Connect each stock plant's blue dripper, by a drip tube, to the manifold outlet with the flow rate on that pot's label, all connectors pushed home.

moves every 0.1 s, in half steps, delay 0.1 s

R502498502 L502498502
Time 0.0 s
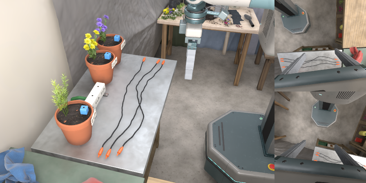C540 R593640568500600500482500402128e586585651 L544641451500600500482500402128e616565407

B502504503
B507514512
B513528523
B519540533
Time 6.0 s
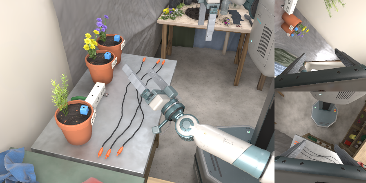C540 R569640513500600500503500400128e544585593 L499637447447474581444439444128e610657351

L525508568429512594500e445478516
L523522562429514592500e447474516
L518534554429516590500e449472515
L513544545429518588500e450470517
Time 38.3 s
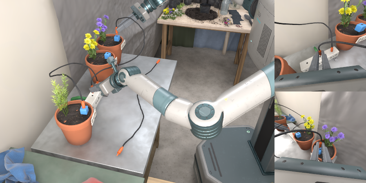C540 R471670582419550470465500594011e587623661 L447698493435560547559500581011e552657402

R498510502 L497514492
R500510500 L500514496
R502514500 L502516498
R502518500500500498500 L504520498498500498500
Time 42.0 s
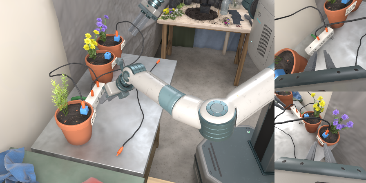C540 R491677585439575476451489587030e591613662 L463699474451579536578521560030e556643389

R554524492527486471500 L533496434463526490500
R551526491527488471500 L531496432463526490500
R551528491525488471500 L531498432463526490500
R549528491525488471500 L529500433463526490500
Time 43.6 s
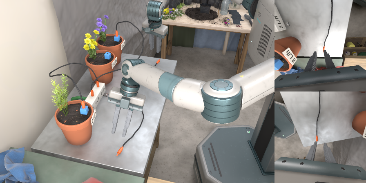C540 R523701580507596526417491555030e556603631 L480703428476593472595517475030e555624388

R518536498520490478500e453522433 L505524473469520493500
R514536501518490480500 L504528481471520493500
R510532503516492482500 L505530489475518495500
R506524503511494487500 L503522494483512496500
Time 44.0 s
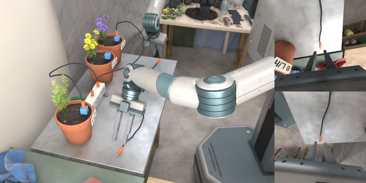C540 R527708579519590540412497548030e548607620 L480708423476587456591505459030e552624392

hold
R502500500502498500500
hold
hold
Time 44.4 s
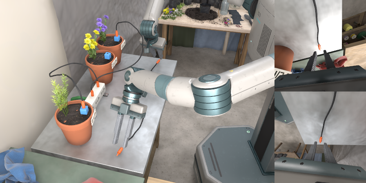C540 R527711580523586545411500546030e545609615 L480711422475584451589500454030e551625395

hold
hold
R500500502 L502500502
R500500504 L502500502
hold
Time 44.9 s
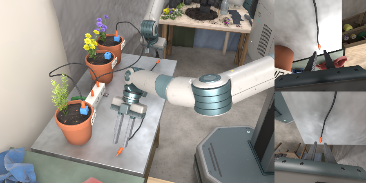C540 R527711580523586545411500545030e545609615 L480711422475584452589500454030e551625395

R502500502
hold
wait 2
R504516500 L502516502
R506534499498502500500 L502534504
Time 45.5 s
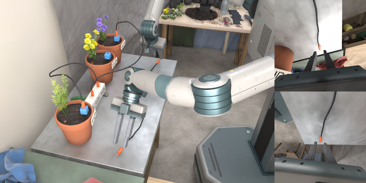C540 R527711580523586545411500545030e545609615 L480711422475584452589500454030e551625395

R506544499 L502542504
R502538500 L502536502
R502526500 L502526500
R502514500 L502516500
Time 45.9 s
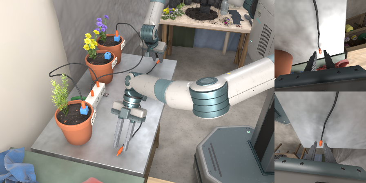C540 R528718580523587544411500546030e544614615 L480718423475584452589500455030e550629396

R502506500 L502506500
hold
hold
R502504500500500500470 L502502500500498500470
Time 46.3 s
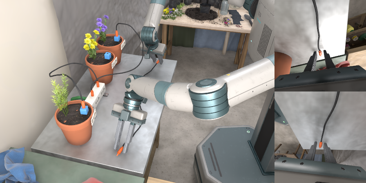C540 R528720580523587544411500546030e544615615 L480720423475584452589500454030e550630397

hold
hold
hold
R502500500 L500496502
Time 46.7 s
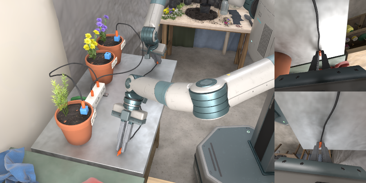C540 R528720580523587544411500546011e544615614 L481720423475584451589500455011e550630397

R510478497499500506500 L500476502505498506500
R519450494497502512500 L498450504509496511500
R525422487496504519500e523440528 L499432508516492516500
R526410481494504523500e525436524 L498430516520488520500
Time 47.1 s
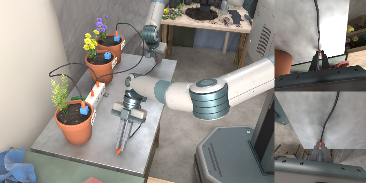C540 R529716579520588544412497547011e545612616 L480717423474584453590504456010e551629395

R518408476493504527500e529434527 L495440525525486524500
R507406475491506531500e531438523 L489448531527484525500
R497404472489506531500e533436523 L488452537529484527500
R489400471489504533500e532436519 L486456542531484529500
